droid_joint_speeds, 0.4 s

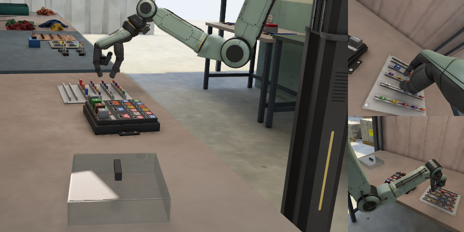R joints 18 10 106 18 -78 -25, 626 -87 939, 8 1 -100, 98 16 8, 10, tips 20 35 149, 21 77 150, 8 52 90, -13 48 79. Torso joints 725. Base. Camera 415 1462 1269, -2 -96 -29, -100 1 6

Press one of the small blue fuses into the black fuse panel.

[0.24, 0.07, -0.27, 0.13, 0.13, -0.25, 0.91, 0.000, 0.000, 0.000, 0.000, 0.000, 0.000, 0.000, 0.000, 0.000, 0.000, 0.000, 0.000, 0.000, 0.000, 0.000, 0.000]
